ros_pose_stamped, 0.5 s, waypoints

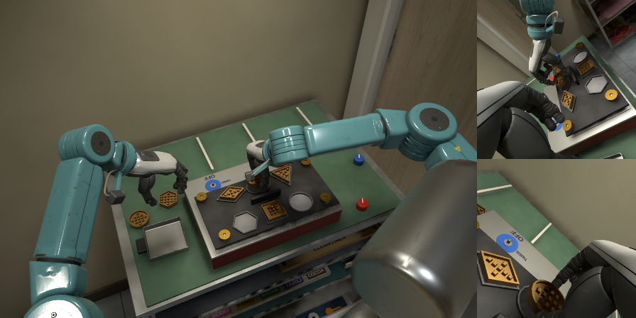R 575 56 958, -1 0 -100, 100 1 -1, 22, tips 15 20 124, 15 70 125, 6 44 63. L 541 287 1046, 1 1 -100, -26 97 0, 46, tips 15 -16 125, 24 -77 126, 6 -77 126. Base. Camera 14 309 1683, 64 -23 -73, -37 -93 -3
right_pose: {position: {x: 0.5749, y: 0.0561, z: 0.9578}, orientation: {x: -0.703, y: -0.711, z: 0.000, w: 0.004}}
right_gripper: {position: 0.0217}
right_thumb: {thumb_x: 0.0148, thumb_y: 0.0203, thumb_z: 0.1243}
right_index: {index_x: 0.0152, index_y: 0.0696, index_z: 0.1254}
right_middle: {middle_x: 0.0061, middle_y: 0.0444, middle_z: 0.0626}
left_pose: {position: {x: 0.5411, y: 0.2865, z: 1.0460}, orientation: {x: -0.129, y: 0.992, z: 0.003, w: 0.004}}
left_gripper: {position: 0.0457}
left_thumb: {thumb_x: 0.0150, thumb_y: -0.0164, thumb_z: 0.1245}
left_index: {index_x: 0.0237, index_y: -0.0773, index_z: 0.1256}
left_middle: {middle_x: 0.0062, middle_y: -0.0769, middle_z: 0.1256}
base: {forward: 0.0000, left: 0.0000, turn_left: 0.000}

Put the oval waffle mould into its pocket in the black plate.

right_pose: {position: {x: 0.5739, y: 0.0557, z: 0.9401}, orientation: {x: -0.706, y: -0.708, z: -0.004, w: -0.001}}
right_gripper: {position: 0.0066}
right_thumb: {thumb_x: 0.0153, thumb_y: 0.0313, thumb_z: 0.1223}
right_index: {index_x: 0.0165, index_y: 0.0593, index_z: 0.1233}
right_middle: {middle_x: 0.0061, middle_y: 0.0444, middle_z: 0.0625}
left_pose: {position: {x: 0.5413, y: 0.2864, z: 1.0459}, orientation: {x: -0.129, y: 0.992, z: 0.003, w: 0.004}}
left_gripper: {position: 0.0462}
left_thumb: {thumb_x: 0.0152, thumb_y: -0.0165, thumb_z: 0.1245}
left_index: {index_x: 0.0237, index_y: -0.0781, index_z: 0.1256}
left_middle: {middle_x: 0.0059, middle_y: -0.0773, middle_z: 0.1255}
